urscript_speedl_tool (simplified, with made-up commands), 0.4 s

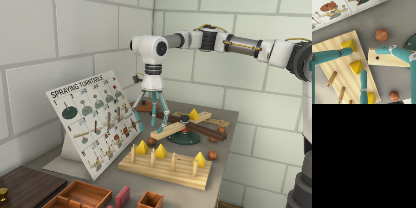R 1 369 869, 1 100 0, 93 -1 37, 55, tips 0 -34 199, 30 17 199, -30 17 199. Base. Camera 1270, 2 30 95, 100 -5 0

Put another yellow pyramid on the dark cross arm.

speedl(in_tool([-0.027, -0.063, 0.015, 0.00, 0.01, -0.09]), a=5)
rq_move(175)
set_thumb([0.000, 0.000, 0.000])
set_index([0.000, 0.000, 0.000])
set_middle([0.000, 0.000, 0.000])
set_base([0.000, 0.000, 0.000])
